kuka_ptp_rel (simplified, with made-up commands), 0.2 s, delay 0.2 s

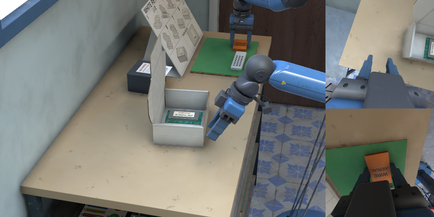R joints 58 25 57 0 -82 38, 340 -638 26, 0 0 -100, -99 12 0, 57. L joints 2 -13 121 3 -78 -5, 461 219 151, 50 -3 -87, -6 -100 0, 40. Torso joints 800. Base. Camera 492 1469 976, 7 -85 -52, -100 -7 -2

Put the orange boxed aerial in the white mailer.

R: PTP_REL {A1 0.09, A2 -0.09, A3 0.26, A4 -0.01, A5 -0.19, A6 -0.09}
R: GRIP(52.6)
